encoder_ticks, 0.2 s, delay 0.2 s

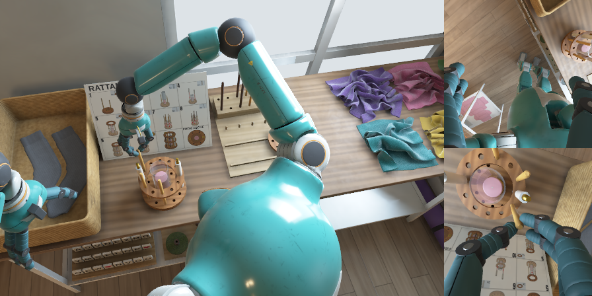R joints 131 44 -117 94 134 -56 -12, 466 -41 246, -4 15 -99, 41 90 13, 6, tips 0 -9 146, 12 10 148, -12 17 147. L joints 128 87 -70 107 -51 115 -15, 327 273 496, 0 -1 -100, 27 -96 1, 126, tips 0 75 145, 12 -74 147, -12 -74 147. Torso joints 470. Base. Camera -57 245 1162, 30 -42 -85, -78 -63 4
3544,2551,713,3120,3569,1407,1912,6,0,-9,146,12,10,148,-12,17,147,3510,3040,1254,3269,1472,3356,1873,126,0,75,145,12,-74,147,-12,-74,147,470,0,0,2048

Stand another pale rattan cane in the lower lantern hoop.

3507,2533,699,3129,3537,1456,1925,0,0,-3,143,12,2,144,-12,17,147,3510,3040,1254,3269,1472,3357,1873,126,0,75,145,12,-74,147,-12,-74,147,470,0,0,2048
